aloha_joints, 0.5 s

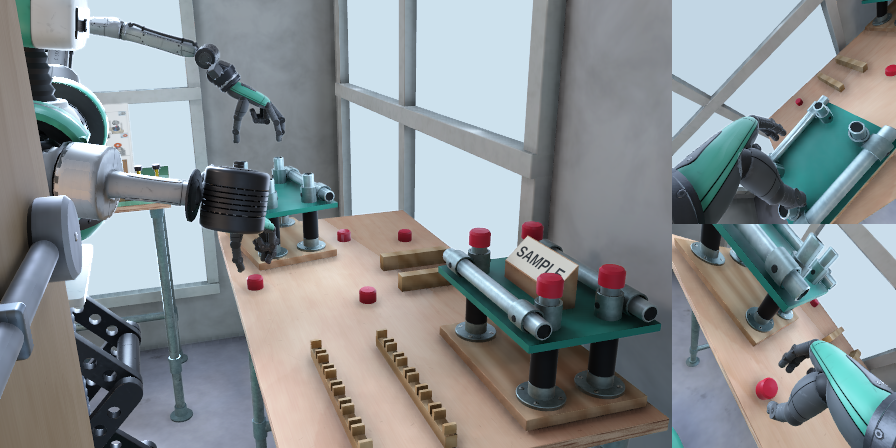R joints 85 21 -101 115 40 -70 77, 390 90 62, 0 0 -100, 88 47 0, 53, tips 15 13 124, 24 81 126, 7 80 125, -10 40 66, -22 39 59. L joints 8 133 -7 115 124 -35 9, 463 349 282, 0 1 -100, -99 16 0, 87, tips 15 4 124, 24 -98 125, 6 -98 125, -10 -41 66, -21 -39 59. Torso joints 293. Base. Camera 195 -1189 566, 27 91 -32, 95 -30 -3
[0.137, 2.326, -0.120, 2.011, 2.159, -0.608, 0.157, 0.91, 0.015, 0.004, 0.124, 0.024, -0.098, 0.125, 0.006, -0.098, 0.125, -0.010, -0.041, 0.066, -0.021, -0.039, 0.059, 1.486, 0.362, -1.755, 2.008, 0.690, -1.222, 1.353, 0.55, 0.015, 0.013, 0.124, 0.024, 0.081, 0.126, 0.007, 0.080, 0.125, -0.010, 0.040, 0.066, -0.022, 0.039, 0.059, 0.293, 0.000, 0.000, 0.000]

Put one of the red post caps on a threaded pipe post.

[0.135, 2.326, -0.121, 2.012, 2.158, -0.606, 0.158, 0.92, 0.015, 0.005, 0.125, 0.024, -0.098, 0.125, 0.006, -0.099, 0.125, -0.010, -0.041, 0.066, -0.022, -0.039, 0.060, 1.418, 0.341, -1.822, 1.945, 0.593, -1.165, 1.385, 0.55, 0.015, 0.013, 0.124, 0.024, 0.081, 0.126, 0.006, 0.080, 0.125, -0.009, 0.040, 0.066, -0.021, 0.039, 0.059, 0.294, 0.000, 0.000, 0.000]
